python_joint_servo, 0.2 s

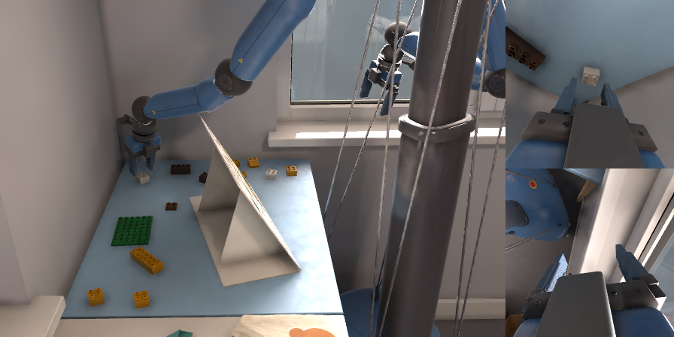R joints -13 -36 143 0 -93 -73, 261 -173 964, 24 6 -97, 97 -7 23, 94. L joints 32 29 43 8 -56 153, 566 487 789, 29 4 -96, -14 99 0, 48. Torso joints 774. Base. Camera -887 974 1570, 75 -46 -47, -53 -85 -1
right.servo_j([-0.232, -0.630, 2.496, -0.001, -1.619, -1.274])
right.gripper.move(0.094)
left.servo_j([0.557, 0.502, 0.747, 0.146, -0.980, 2.664])
left.gripper.move(0.048)
torso.move(0.774)
base.move(0.000, 0.000, 0.000)

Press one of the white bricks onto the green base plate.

left.servo_j([0.555, 0.580, 0.538, 0.156, -0.858, 2.636])
left.gripper.move(0.020)
